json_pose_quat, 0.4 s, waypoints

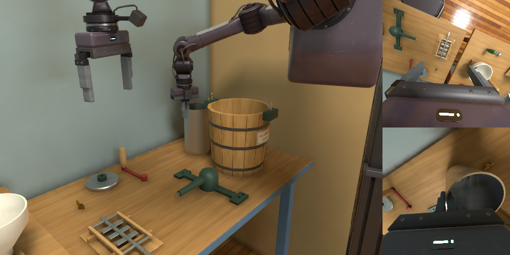R 614 -275 181, 0 0 -100, -62 -79 0, 3. L 459 322 430, 0 0 -100, 0 100 0, 110. Base. Camera -5 810 573, 45 -83 -34, -88 -47 -2
{"right": {"position": [0.614, -0.275, 0.181], "rotation": [0.000, 0.945, -0.326, -0.001], "gripper": 0.003}, "left": {"position": [0.459, 0.322, 0.430], "rotation": [0.001, 0.000, -1.000, 0.001], "gripper": 0.110}, "base": [0.000, 0.000, 0.000]}

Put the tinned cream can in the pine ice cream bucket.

{"right": {"position": [0.633, -0.272, 0.327], "rotation": [0.000, 0.961, -0.276, 0.001], "gripper": 0.000}, "left": {"position": [0.460, 0.322, 0.430], "rotation": [0.000, 0.000, -1.000, 0.000]}}
